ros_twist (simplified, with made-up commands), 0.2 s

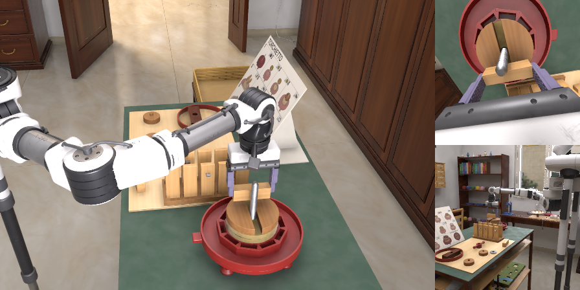R 815 -62 165, 1 0 -100, -99 -10 -1, 89. Base. Camera 679 -900 858, 5 83 -56, 100 -5 2

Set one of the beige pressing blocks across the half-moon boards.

twist: {linear: {x: 0.000, y: -0.001, z: -0.057}, angular: {x: 0.06, y: 0.00, z: 0.04}}
gripper: {position: 0.079}
cmd_vel: {linear: {x: 0.000, y: 0.000}, angular: {z: 0.00}}
